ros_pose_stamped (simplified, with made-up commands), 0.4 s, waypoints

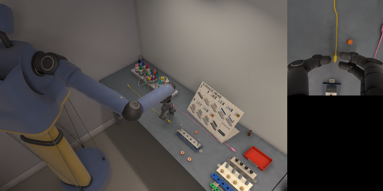R 305 -890 49, 0 1 -100, 77 -64 -1, 19, tips 0 -22 159, 15 20 160, -15 20 160. Base. Camera -770 -1079 1402, 67 23 -70, 23 -97 -10
pose: {position: {x: 0.3052, y: -0.8904, z: 0.0489}, orientation: {x: -0.906, y: -0.424, z: -0.001, w: 0.004}}
gripper: {position: 0.0192}
thumb: {thumb_x: 0.0000, thumb_y: -0.0217, thumb_z: 0.1589}
index: {index_x: 0.0152, index_y: 0.0200, index_z: 0.1597}
middle: {middle_x: -0.0152, middle_y: 0.0200, middle_z: 0.1599}
base: {forward: 0.0000, left: 0.0000, turn_left: 0.000}

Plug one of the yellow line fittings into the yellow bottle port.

pose: {position: {x: 0.3066, y: -0.8935, z: 0.0034}, orientation: {x: -0.911, y: -0.413, z: 0.000, w: 0.004}}
gripper: {position: 0.0190}
thumb: {thumb_x: 0.0000, thumb_y: -0.0216, thumb_z: 0.1588}
index: {index_x: 0.0152, index_y: 0.0204, index_z: 0.1594}
middle: {middle_x: -0.0152, middle_y: 0.0194, middle_z: 0.1602}
